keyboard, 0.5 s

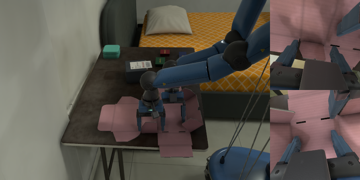R 128 807 934, 0 81 -58, -100 0 1, 80. L 32 792 879, 0 100 -1, 100 -1 -3, 84. Camera 828, -3 57 82, 100 4 0

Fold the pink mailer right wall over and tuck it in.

L> d12 r7 s1
